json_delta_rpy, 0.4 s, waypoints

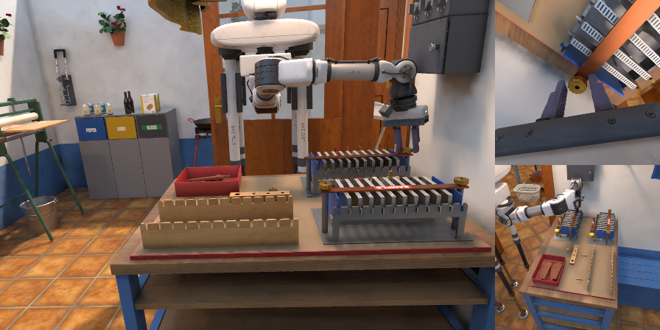R 614 410 137, 0 16 -99, -65 -75 -13, 35. Base. Camera 1578 -3 391, -96 -6 -29, -5 100 -5

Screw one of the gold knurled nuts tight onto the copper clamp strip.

{"arm": {"position": {"x": -0.1, "y": -0.9, "z": 0.3}, "rotation": {"roll": -4.8, "pitch": -7.8, "yaw": 57.3}}, "base": {"forward": 0.1, "left": 0.0, "turn_left": 0.0}}
